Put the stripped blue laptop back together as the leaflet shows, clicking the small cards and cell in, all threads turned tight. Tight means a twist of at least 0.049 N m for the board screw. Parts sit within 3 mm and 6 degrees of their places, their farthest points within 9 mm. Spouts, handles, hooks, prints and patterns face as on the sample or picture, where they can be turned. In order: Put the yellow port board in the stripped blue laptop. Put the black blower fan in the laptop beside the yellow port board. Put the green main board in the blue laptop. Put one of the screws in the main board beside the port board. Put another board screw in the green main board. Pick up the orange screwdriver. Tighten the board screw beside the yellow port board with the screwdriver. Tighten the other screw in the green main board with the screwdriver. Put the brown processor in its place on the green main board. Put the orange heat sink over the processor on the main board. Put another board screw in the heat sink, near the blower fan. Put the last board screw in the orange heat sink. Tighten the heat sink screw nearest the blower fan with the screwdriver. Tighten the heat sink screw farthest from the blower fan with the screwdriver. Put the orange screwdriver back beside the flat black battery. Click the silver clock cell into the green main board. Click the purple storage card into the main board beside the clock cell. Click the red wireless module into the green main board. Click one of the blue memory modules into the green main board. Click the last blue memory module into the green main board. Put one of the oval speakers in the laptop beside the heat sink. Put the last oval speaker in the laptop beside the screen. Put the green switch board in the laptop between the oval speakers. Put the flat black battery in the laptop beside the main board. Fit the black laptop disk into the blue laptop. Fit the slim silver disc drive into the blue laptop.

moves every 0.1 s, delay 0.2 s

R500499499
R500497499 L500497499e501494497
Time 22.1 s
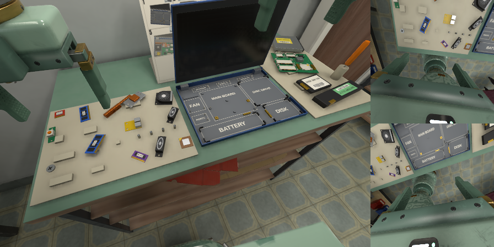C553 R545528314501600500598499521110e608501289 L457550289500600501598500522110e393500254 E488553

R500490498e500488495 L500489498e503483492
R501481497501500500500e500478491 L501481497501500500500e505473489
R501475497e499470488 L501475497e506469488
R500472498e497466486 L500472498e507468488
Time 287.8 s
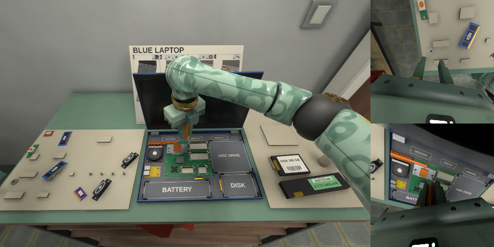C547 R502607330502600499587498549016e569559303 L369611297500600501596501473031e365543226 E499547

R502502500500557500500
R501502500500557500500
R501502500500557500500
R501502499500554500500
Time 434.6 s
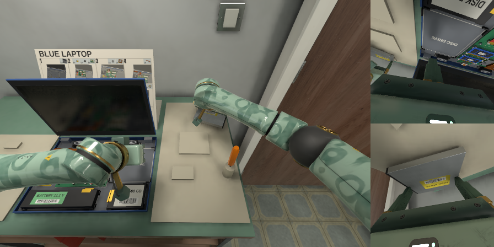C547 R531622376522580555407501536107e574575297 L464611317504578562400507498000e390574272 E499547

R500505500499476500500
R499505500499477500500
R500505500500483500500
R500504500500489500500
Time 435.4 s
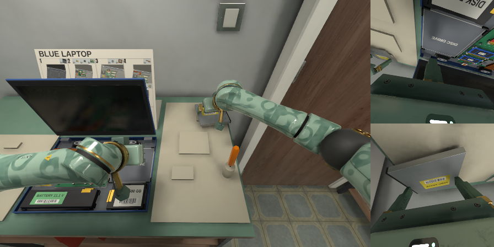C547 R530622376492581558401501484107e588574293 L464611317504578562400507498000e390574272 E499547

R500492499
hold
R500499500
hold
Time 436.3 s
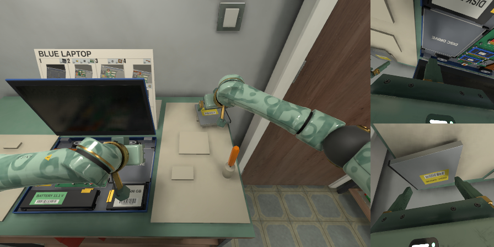C547 R531618376492581558401501484107e589572294 L464610317504578562400507498000e390573272 E499547

R543502506501500505460 L547501518500496500500
R539501505501500504460 L554501521500495500500
R528500503501500503473 L557501522500495500500
R514500501501500501500 L556501522500495500500
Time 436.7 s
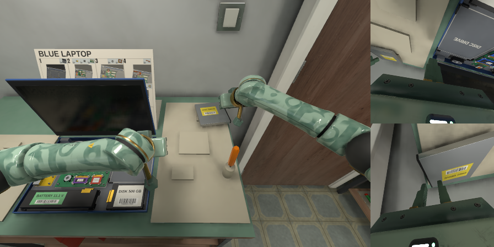C547 R546619378487580558401496483014e598572290 L480611324501578562401507493000e405578282 E499547

L554500523500495499500
L545501530501496499500
L534504538501497499500
L519506548
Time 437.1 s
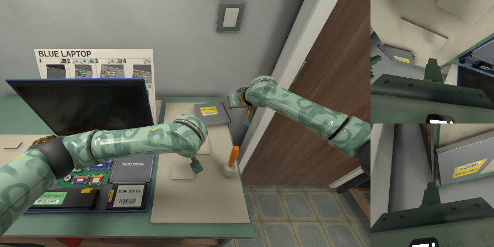C547 R551619379485579559402494483000e603571287 L504612335496579561401507485000e432579291 E499547

L506507555
L500507558
L498507554
L498504541
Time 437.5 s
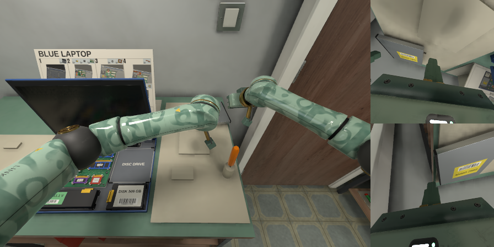C547 R551619379485579559402494483000e603571287 L511615356495579561402507483000e446574295 E499547

L498502528
L498501514
hold
L498499501501500500500
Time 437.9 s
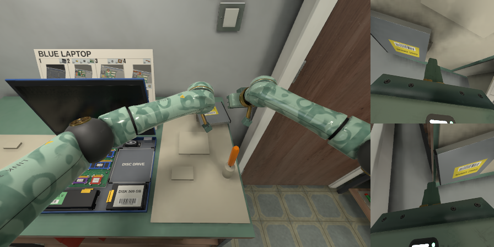C547 R551620379485579559402494483000e603571287 L511617372495579561402507483000e454569296 E499547

hold
hold
R500501500 L500501500
R499503500500499500500 L500503500
R498506499 L500505500
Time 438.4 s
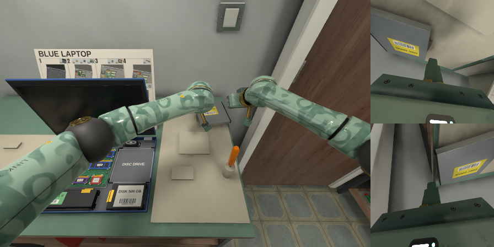C547 R551620379485579559402494483000e603571287 L510617372495578562402507483000e454569296 E499547

R498508499 L501507500
R499508499 L502508500
R499507499 L502507500
R498505499 L503505499
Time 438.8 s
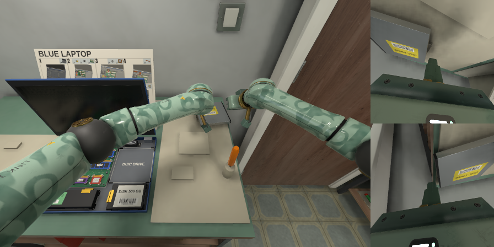C547 R551622379485579559402494482000e602572287 L510620373495578562402508483000e455570296 E499547

R496502499 L503503499
R496500499 L503501500
R496500499 L504500500
R496500499 L504499500
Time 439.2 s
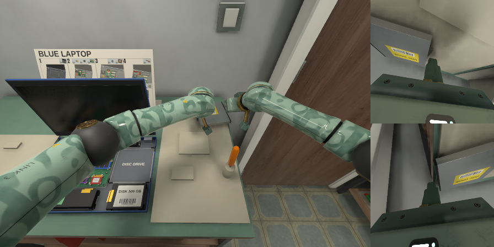C547 R550624379485579559402494482000e601574287 L512622373495578562402507483000e457571295 E499547

R496499499 L503499500
R496499499 L503499500
R496499499 L504499500
hold
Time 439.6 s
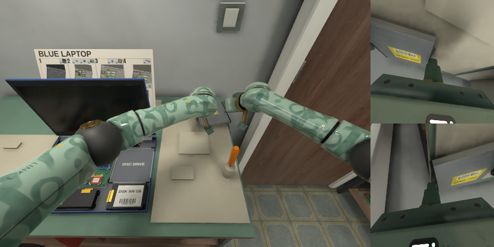C547 R548625378485579559402494482000e600574287 L513622373495578562402507483000e459570295 E499547

hold
hold
R496497499 L503497499
R496495499 L503495499
R496490499 L503491499
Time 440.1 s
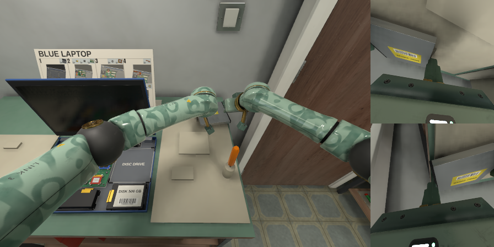C547 R548625378486579559402495483000e600574287 L513622373494578562402507483000e460570295 E499547

R496487498 L503487498
R495483494 L503483495
R494480489500500501500 L502480491
R493476481500501501500 L501476483500502499500
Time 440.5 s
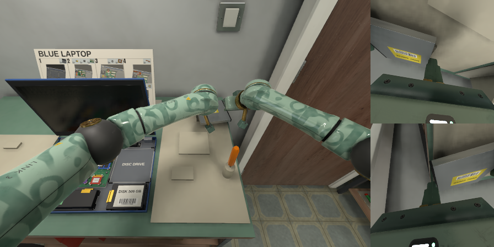C547 R548622378486579559402495483000e601573288 L513620373494578562402506483000e459569295 E499547

R492472474500501502500 L499472475500503499500
R492470469500501502500 L499470471500503499500e476496504
R492470467500501501500 L499470470500503499500
R491470466500501501500 L498471469500503499500
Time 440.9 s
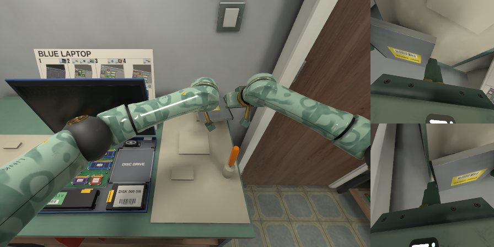C547 R547612371487579560401495485000e606570286 L512610366495578562401506484000e452569296 E499547

R488472466499501502500 L495473469500503498500
R483478466499502502500 L490478470500503498500
R477485466 L484485470500503499500
R472493467499501501500 L478493470499503499500
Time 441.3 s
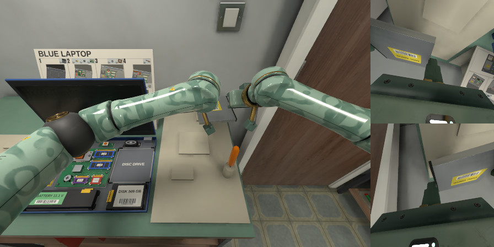C547 R545600358489579560401495488000e612565283 L510598354497578563401506488000e443567298 E499547

R468497466499502502500 L474497470499503499500
R466498466500502502500 L472499470500503499500
R466499466500501501500 L473499470500503499500
R466499466499501501500 L473499469499503499500
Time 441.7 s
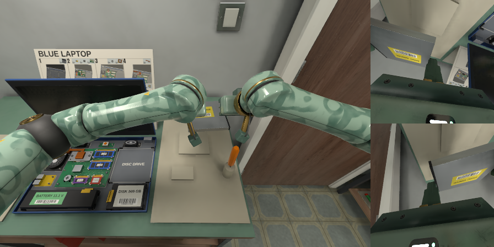C547 R536596344492579561400495493000e609564286 L500594341500578563401506492000e430568296 E499547

R466499467499502502500 L472500470499503499500
R465502469 L471502473500503499500
R464505473500501501500 L471505476500503499500
R463510480 L470511481
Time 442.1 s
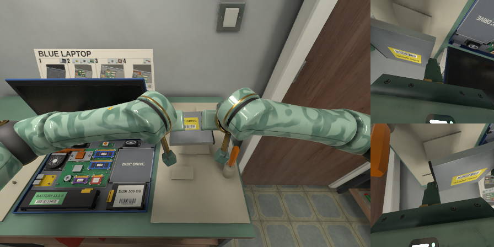C547 R524596332494579561400495496000e598565292 L489594330502578563400506495000e416568292 E499547

R462515486 L468516487
R460519489 L467519491
R460520492 L466520493
R460520492 L466521493
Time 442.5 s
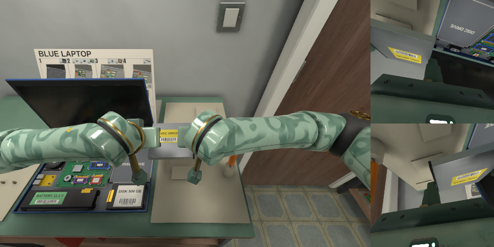C547 R508601321495578562400496498000e583566298 L473599321503578563400506497000e400571282 E499547

R460520492 L467521493
R462520493e465516494 L468521493
R464519494 L470520493
R469516494 L476517495
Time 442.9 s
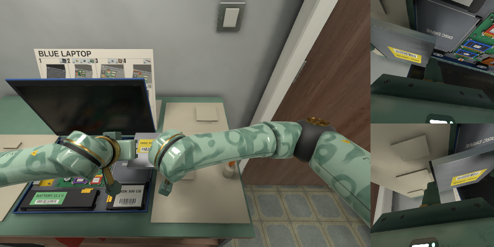C547 R495609319495578562400496498000e567572298 L459607319503578563400506497000e385571267 E499547

R475514495 L481514496
R480512497 L486512497
R484510498 L490511498
R488506499 L495507499
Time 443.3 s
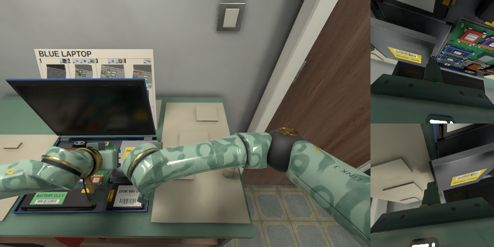C547 R481618317495578562400496498000e556577295 L445617317503578563400506497000e377568255 E499547

R492504499 L498504499
R494501499
L503500498
hold
